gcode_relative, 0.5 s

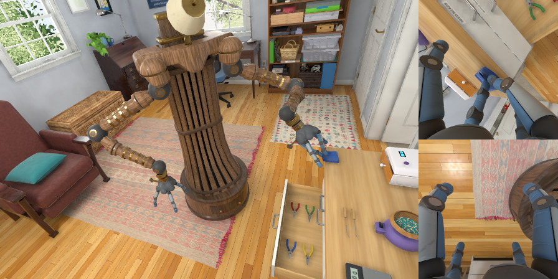R 291 -399 517, 0 0 -100, 0 100 0, 195, tips 0 -110 179, 109 0 179, 0 109 179, -109 0 179. L 695 418 810, 62 36 -69, -50 -50 -71, 0, tips 0 11 182, 118 0 176, -1 -7 183, -118 0 176. Camera 1330 -375 1632, -78 23 -58, 39 91 -16

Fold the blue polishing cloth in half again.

T2 G91 G1 X-0.3 Y-1.2 Z2.3 A0.0 B0.0 C0.0 S10.7
T2 M100 (thumb) 0.0 22.4 6.2
T2 M100 (index) 26.1 0.0 -16.9
T2 M100 (middle) -1.0 -23.3 2.5
T2 M100 (ring) -19.3 0.0 -10.8
